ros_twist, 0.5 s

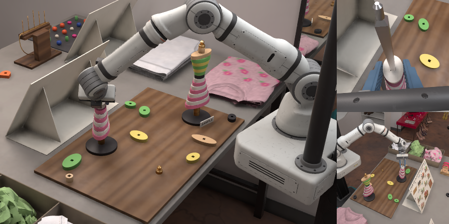R 590 366 198, 48 -52 -71, -74 -67 -1, 35. Camera -638 1394 1144, 57 -63 -52, -73 -69 4

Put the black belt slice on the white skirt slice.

twist: {linear: {x: -0.005, y: 0.005, z: 0.001}, angular: {x: 0.00, y: 0.00, z: 0.00}}
gripper: {position: 0.056}
